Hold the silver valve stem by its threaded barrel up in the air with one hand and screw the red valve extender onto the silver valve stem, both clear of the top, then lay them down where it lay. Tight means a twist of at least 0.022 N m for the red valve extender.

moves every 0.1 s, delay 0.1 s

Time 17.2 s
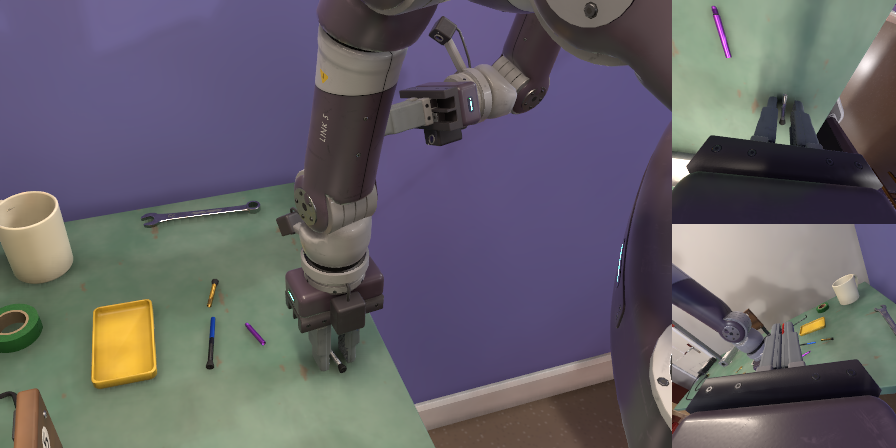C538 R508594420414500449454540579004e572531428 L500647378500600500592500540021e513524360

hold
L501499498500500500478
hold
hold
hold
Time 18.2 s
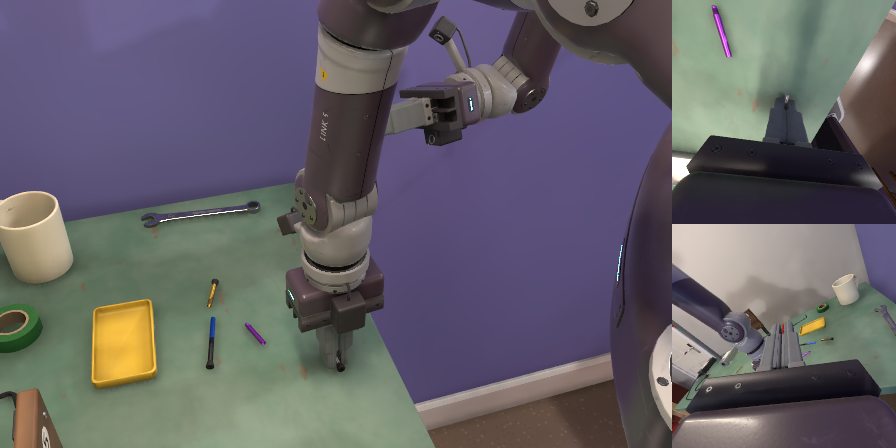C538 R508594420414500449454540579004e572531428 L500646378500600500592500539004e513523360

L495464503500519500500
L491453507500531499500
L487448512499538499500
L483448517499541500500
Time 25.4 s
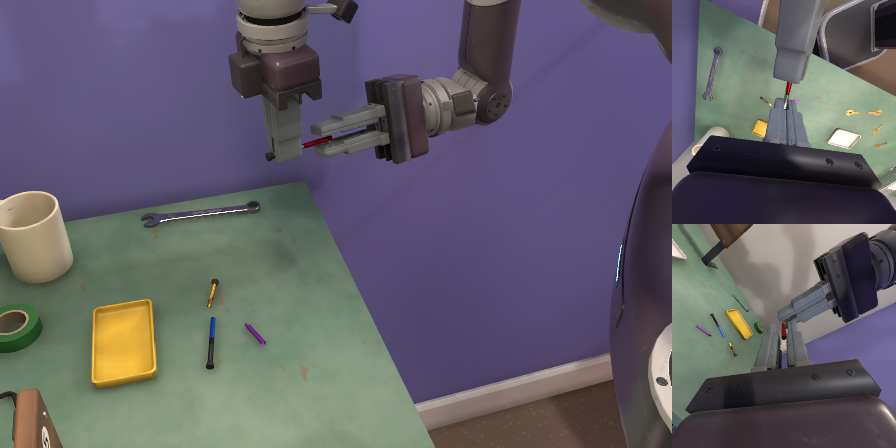C538 R494594413414500449483406529013e551527436 L487596407504600502551500414004e517501357

R501499499552500530500
R501499498552500529500
R500499498552501529500
R500499498552500530500
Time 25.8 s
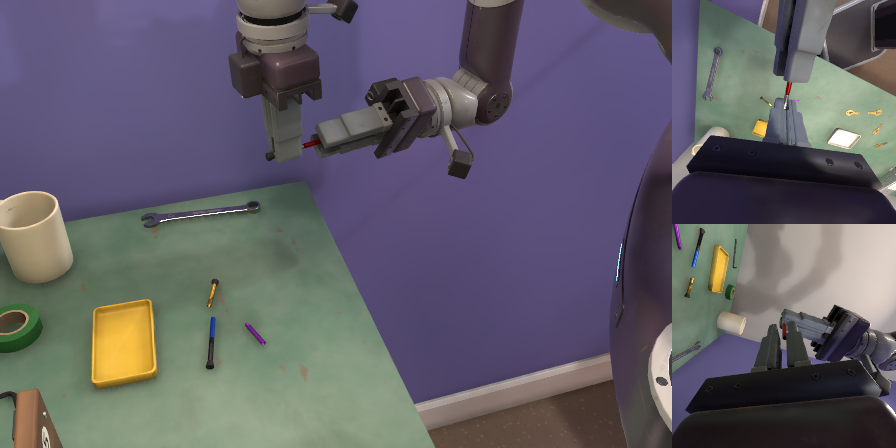C538 R495594413414500449532421447013e553527434 L487596407504600502551500414004e517501357

R500499499552500530500
R501499499551500530500
R501499499552500530500
R501499499552501530500
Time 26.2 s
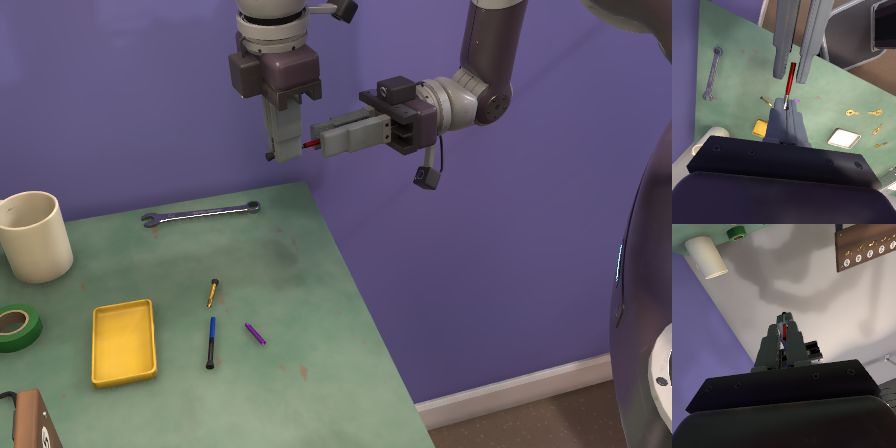C538 R495594413414499449551500414013e555528432 L487596407504600502551500414004e517501357

R500499498552501529500e507502491 Le498501500
R500499498552500530500
R500499498552500530500
R501499499552500530500
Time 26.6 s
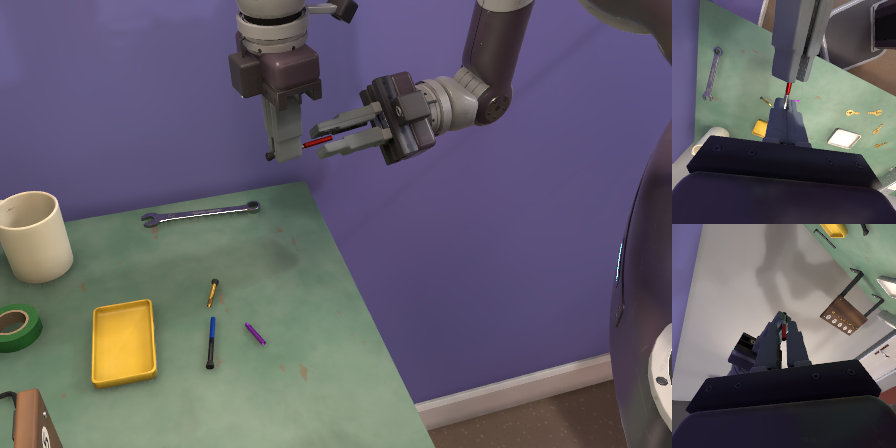C538 R494594413414500449536571439013e557529429 L487596407504600502551500414004e517501357

R501499499552501530500
R500499499551501530500
R500499498551500530500
R501499498552500529500
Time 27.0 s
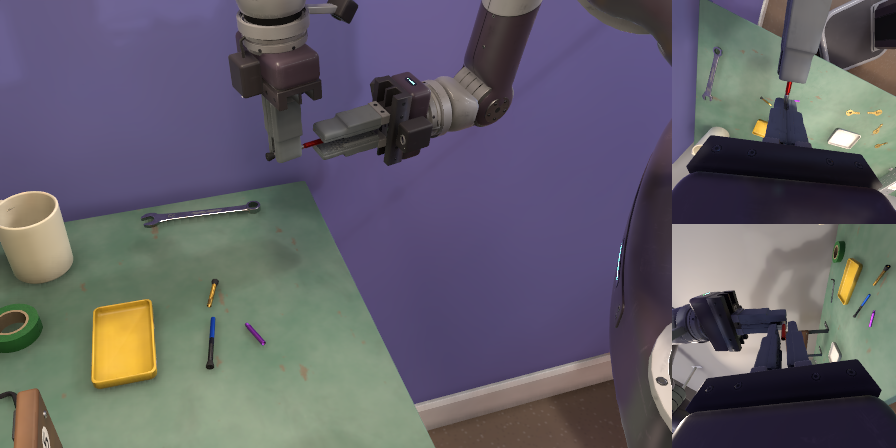C538 R494594413414500449488597519013e560530426 L487596407504600502551500414004e517501358

R501499499552500530500
R501499499552500530500
R500499499548500528496
R500498498530500517500
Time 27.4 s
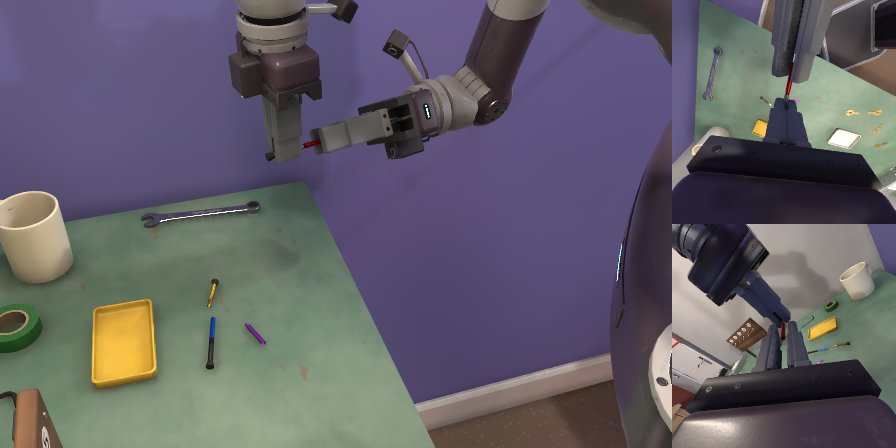C538 R495594413414500449454543578013e563531423 L487596407504600502551500414004e517501357

R501499498511500506497
R501499499501500501497
hold
R500499499500500500497
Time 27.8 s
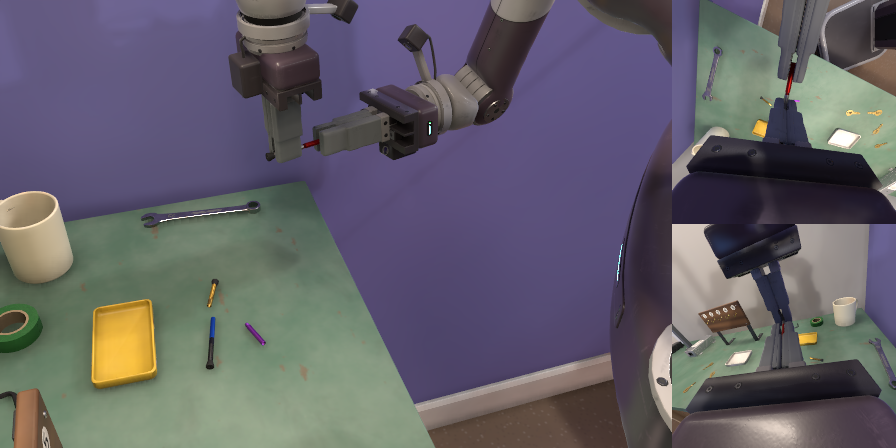C538 R495594413414500449450513585005e564532422 L487596407504600502551500414004e517501358

hold
hold
R501499498496500498504
R501499499478500487500
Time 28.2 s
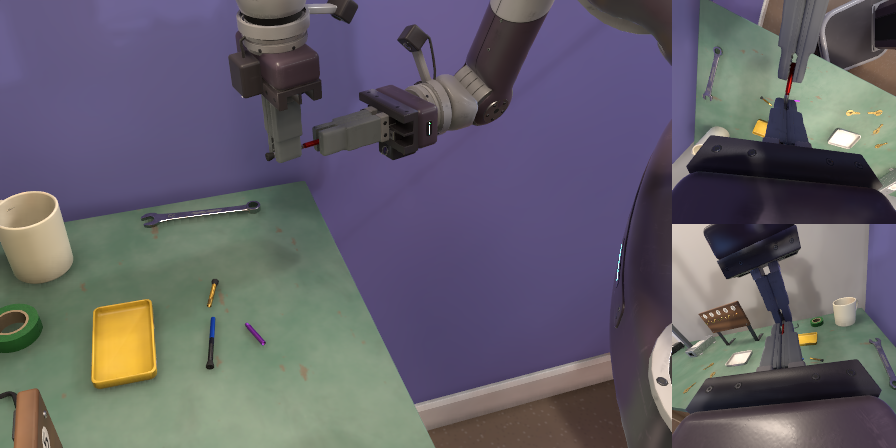C538 R495594413414500449449514585004e564532422 L487596407504600502551500414004e517501357

R500499499459500476500
R500499499451500472500
R500499499449500470500
R500499499449500470500
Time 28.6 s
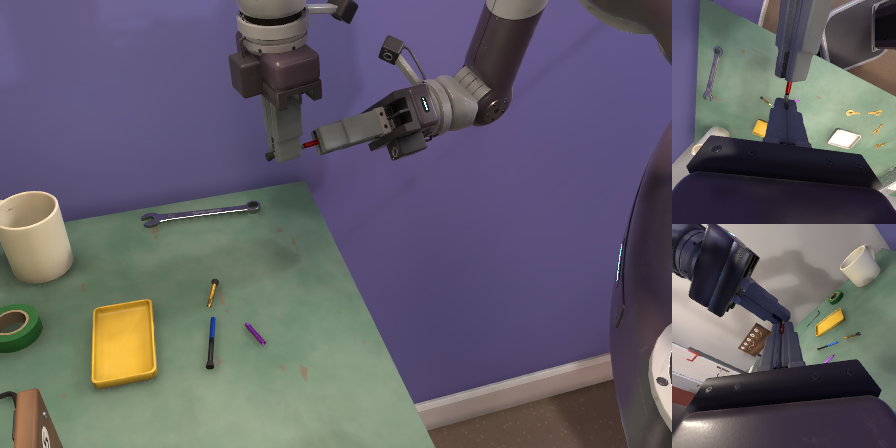C538 R495594413414500449466574557005e562531424 L487596407503600502551500414004e517501358

R501499498449500470500
R501499498449500470500
R500499499448500470500
R500499499449500471500
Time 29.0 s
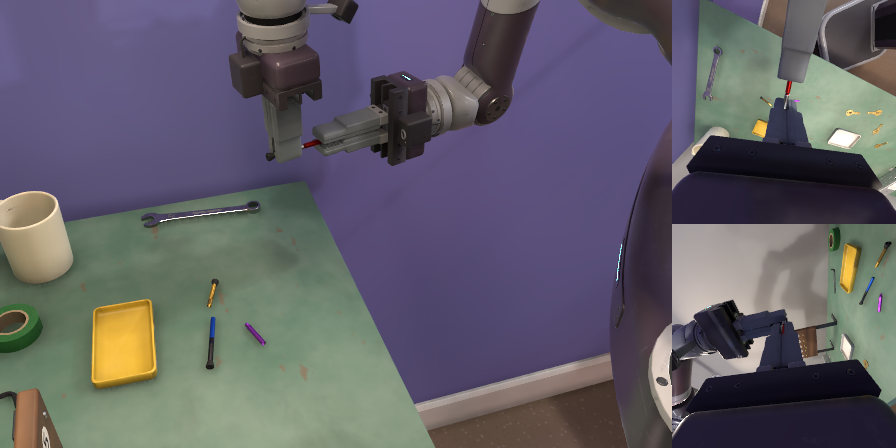C538 R495594412414500449503600495005e559529427 L487596407504600502551500414004e517501358

R500499499449500470500
R500499499449500470500
R501499499448500470500
R501499499449500471500
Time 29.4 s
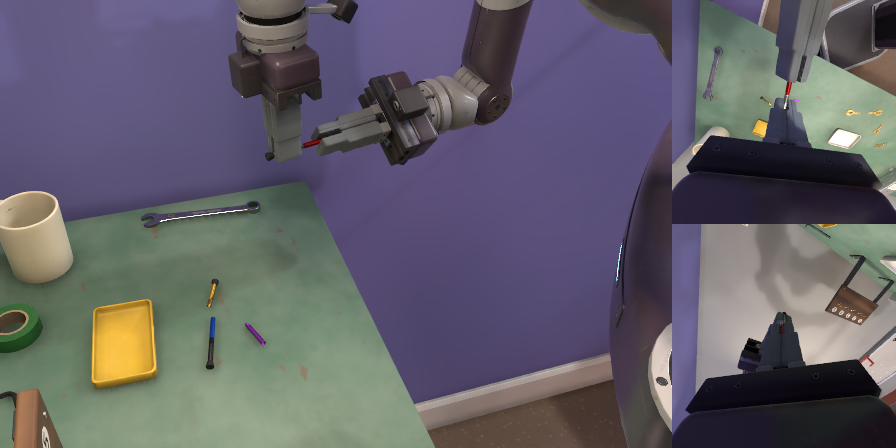C538 R494594413414500449545548425005e556528430 L487596407503600502551500414004e517501358

R500499499449500471500
R500499499449500471500
R500499499449500471500
R500499499448500470500
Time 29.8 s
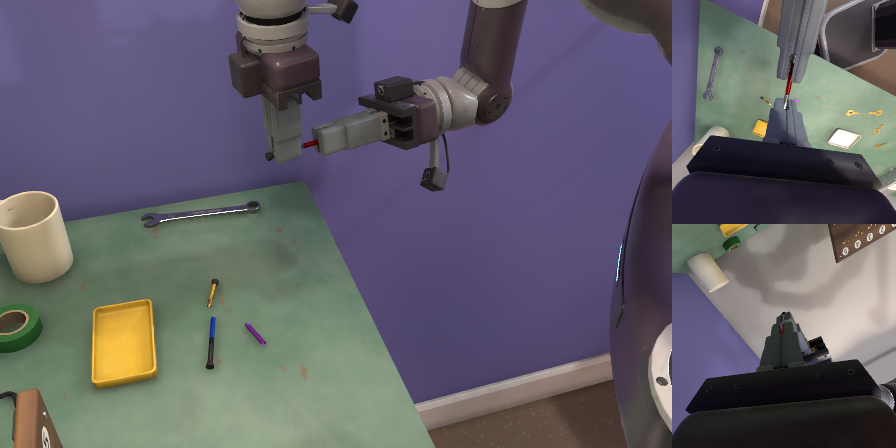C538 R494594413414500449547462420005e554527432 L487596407503600502551500414004e517501358

R500499499449500470500
R501499499448500471500
R500499499448500471500
R500499499449500470500
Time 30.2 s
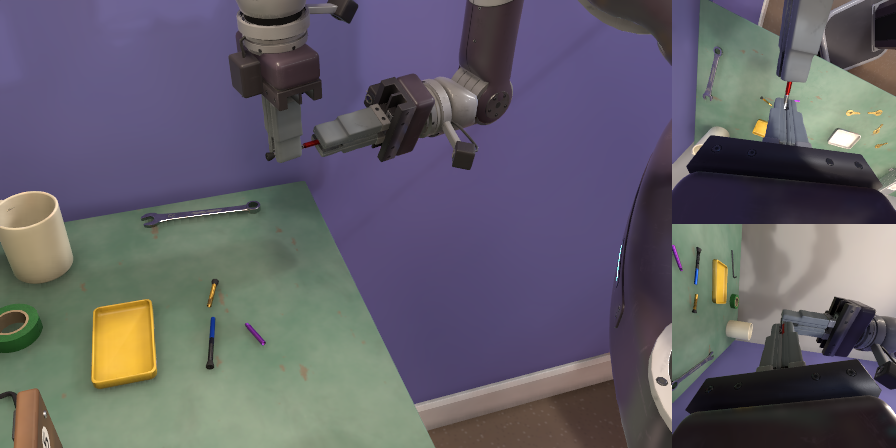C538 R495594412414500449514404476005e552527435 L487596407504600502551500414004e517501358

R500499499448500470500
R500499499448501470500
R500499499449500470500
R500499499449500471500
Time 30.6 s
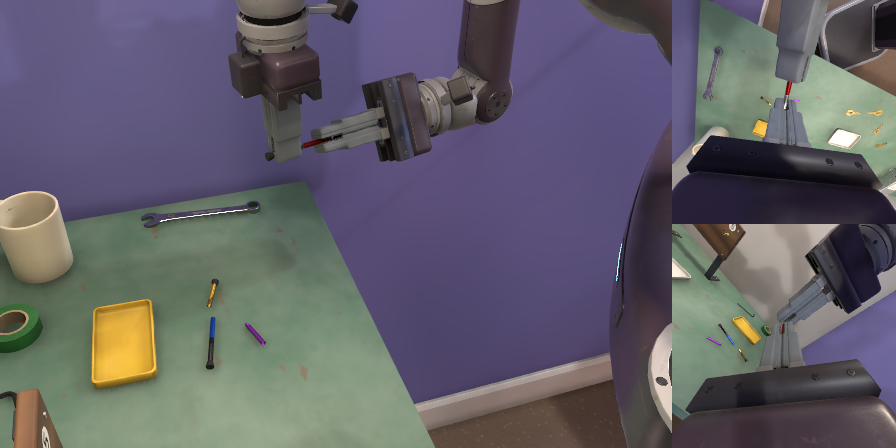C538 R494594412414500449470419550005e551527436 L487596407503600502551500414004e517501357

R500499499452501473500
R500499499470501482500
R501499499490500494500
hold
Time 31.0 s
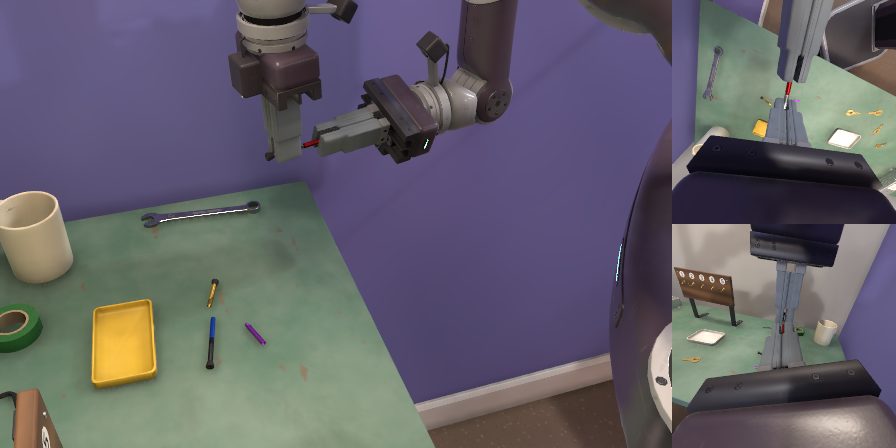C538 R494594413414500449451470582005e550526437 L487596407503600502551500414004e517501357

hold
R500499499
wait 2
R500499499521501512510
R500499499543501525509
R501499498552500530500
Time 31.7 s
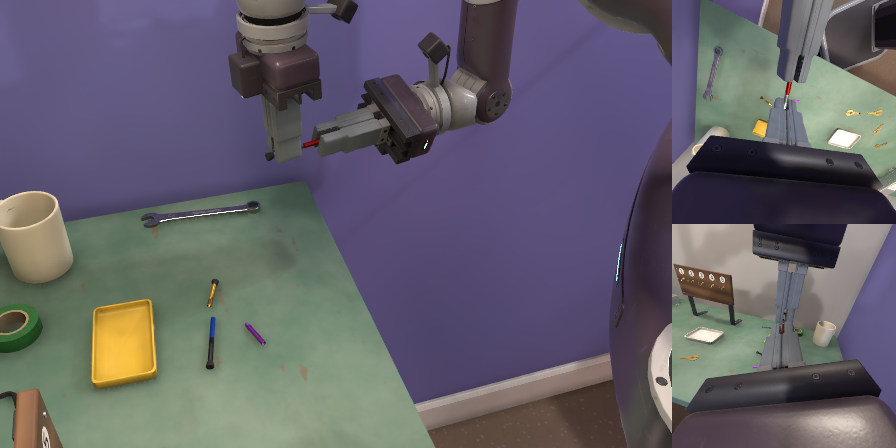C538 R494594412414500449452466581005e550527437 L487596407504600502551500414004e517501357

R501499498552500530500
R500499499552500530500
R500499499552500530500
R501499498552500529500
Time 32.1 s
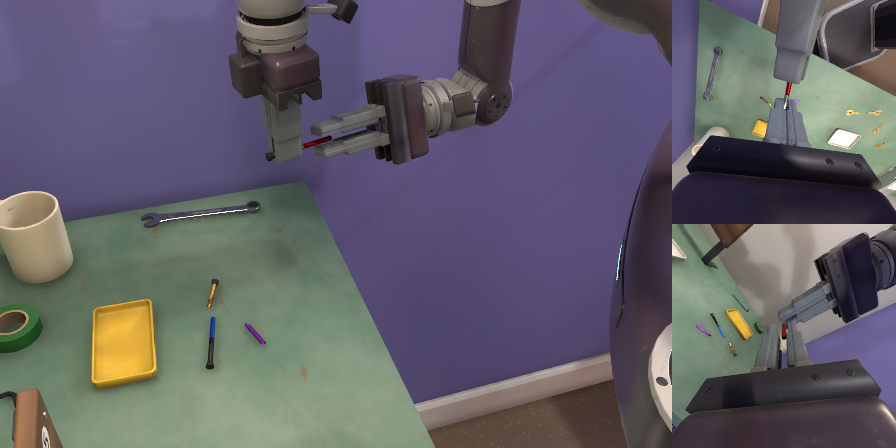C538 R494594413414499449489403520014e551527436 L487596407504600502551500414004e517501357

R501499498553500530500
R501499498552500530500
R500499499551500530500
R500499499552500529500
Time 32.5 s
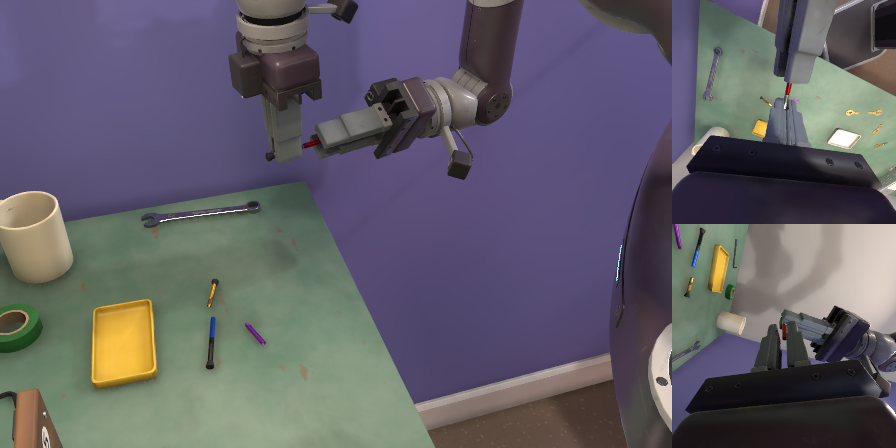C538 R494594412414500449532422447014e553527434 L487596407504600502551500414004e517501357

R501499498552501529500
R501499498552501530500
R500499499551500530500
R500499499552500530500e507503492 Le498501500
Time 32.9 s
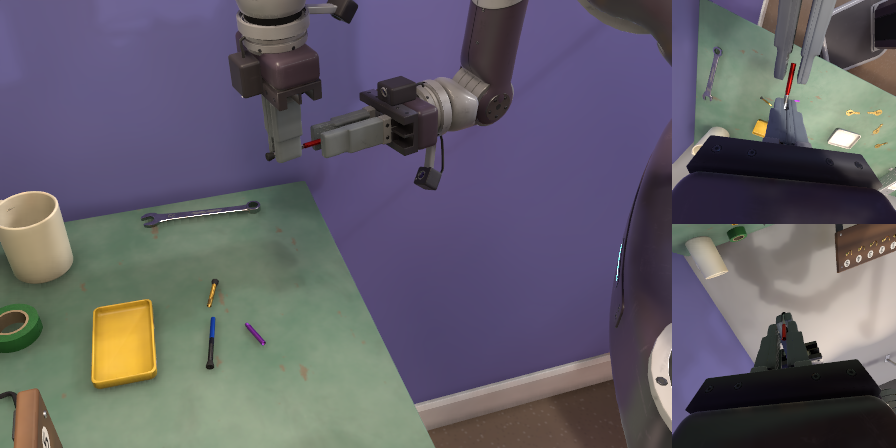C538 R494594412414500449551500414014e554528432 L487596407504600502551500414004e517501357

R501499499551500529500
R501499498552500529500
R501499498552500530500
R500499498552500530500
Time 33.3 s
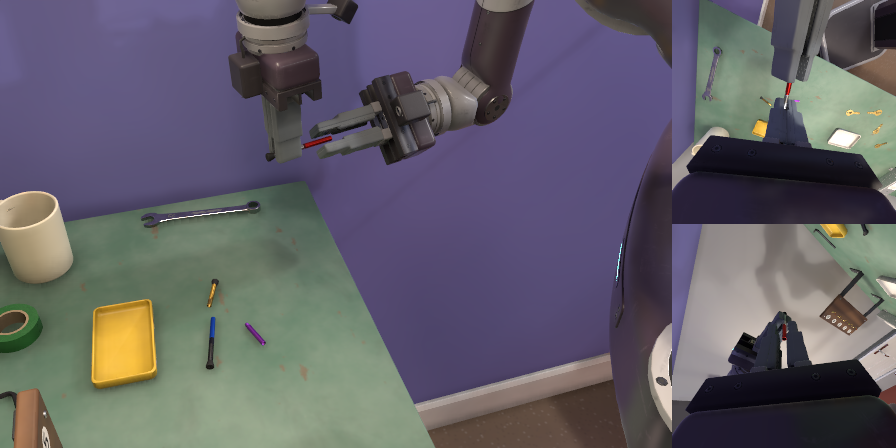C538 R494594413414500449532578446014e557529429 L487596407504600502551500414004e517501358

R500499499551501530500
R500499499551501530500
R501499499552500530500
R501499498552500529500
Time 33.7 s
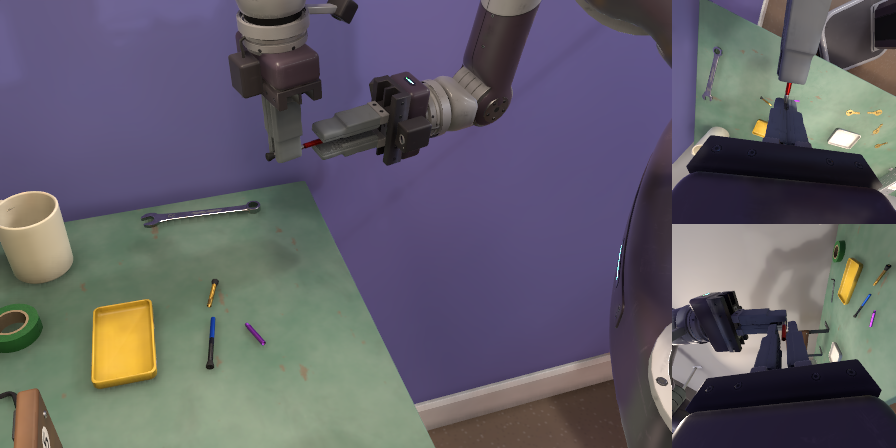C538 R494594413414500449488597519014e560530426 L487596407504600502551500414004e517501358

R501499498552500530500
R500499498551500530500
R500499499547500528496
R501499499530500518500
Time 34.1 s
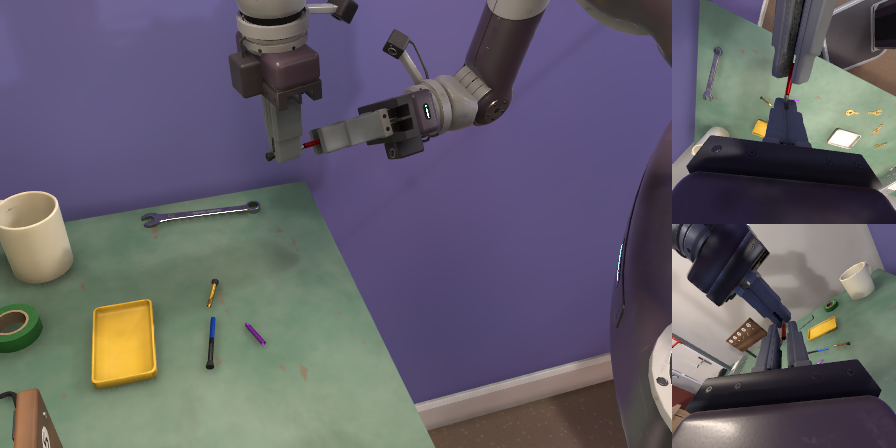C538 R494594412414500449454543578014e563531423 L487596407504600502551500414004e517501358

R501499499511500506496
R500499499502500501497
hold
R500499498499500499497
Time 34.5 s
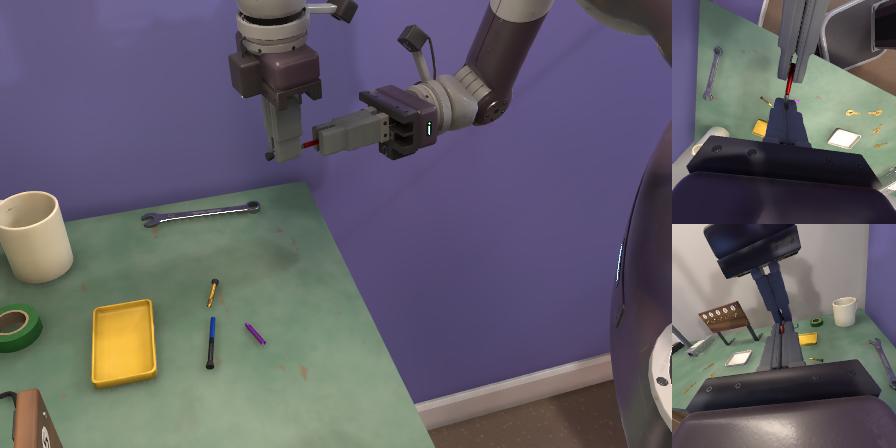C538 R494594413414500449450513585005e564532422 L487596407504600502551500414004e517501358

hold
R500499499500500500500
R500499499497500498504
R500499499479500488500
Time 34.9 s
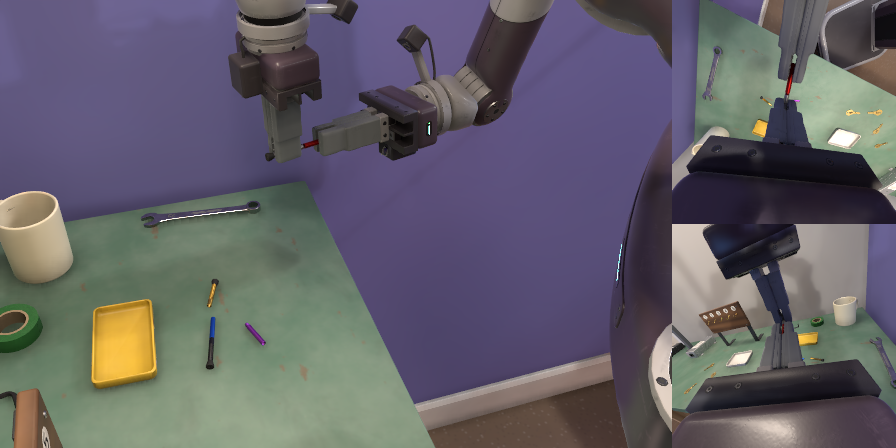C538 R494594412414500449449514585004e564532422 L487596407503600502551500414004e517501358

R500499499459500477500
R500499499450500471500
R500499499449500470500
R501499498449500470500
